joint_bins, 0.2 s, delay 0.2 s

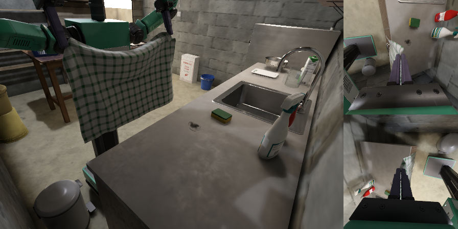R joints 143 80 -93 105 -77 115 118, 352 -294 1307, 37 0 -93, -93 1 -37, 2. L joints 155 62 -109 110 -65 102 137, 351 182 1308, 37 0 -93, 93 0 37, 2. Torso joints 847. Camera 923 -504 1411, -52 67 -53, 77 64 5

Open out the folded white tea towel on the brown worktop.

128 128 128 128 128 128 128 14 128 128 128 128 128 128 128 17 128
